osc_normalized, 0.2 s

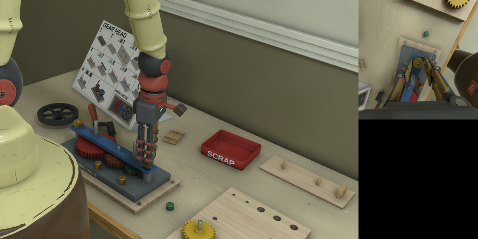R 446 -80 127, 0 0 -100, -97 -22 0, 38. Base. Camera -412 -665 823, 76 44 -48, 54 -84 8

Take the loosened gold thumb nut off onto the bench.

[0.002, 0.000, 0.001, 0.000, 0.001, -0.713, 0.43, 0.000, 0.000, 0.000]
